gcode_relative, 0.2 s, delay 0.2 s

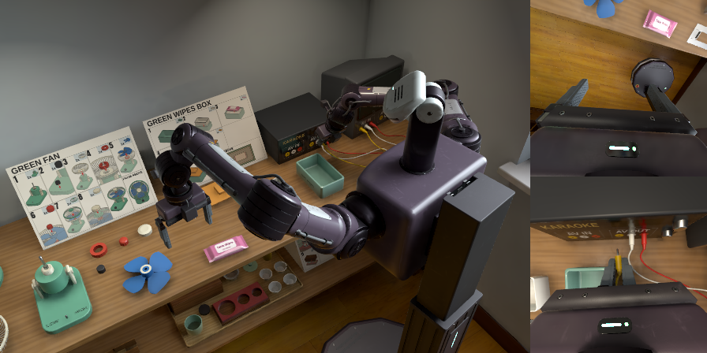R 627 -252 99, 48 -3 -88, -10 -100 -1, 11. L 362 470 353, 0 0 -100, 0 -100 0, 110. Base. Camera -415 776 1254, 60 -43 -67, -62 -78 -5

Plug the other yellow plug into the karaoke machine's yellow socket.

T1 G91 G1 X1.8 Y-0.4 Z-3.3 A0.0 B0.0 C0.0 S0.0
T2 G91 G1 X-0.3 Y-0.3 Z0.2
